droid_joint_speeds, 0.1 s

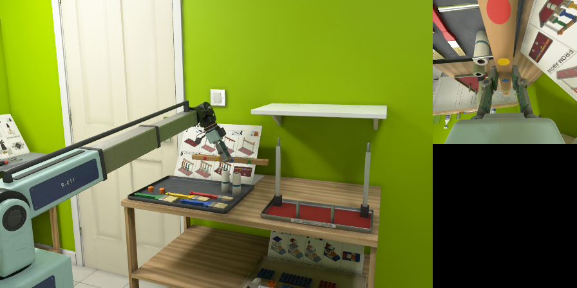R joints 3 97 262 262 -26 -89 -96, 1049 -153 953, 10 -44 -89, 99 5 9, 25. Torso joints 545. Base. Camera -462 -796 1337, 89 41 -19, 41 -91 -2

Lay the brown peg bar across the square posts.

[0.22, 0.11, -0.042, -0.043, 0.07, 0.17, -0.23, 0.88, 0.000, 0.000, 0.000, 0.00]
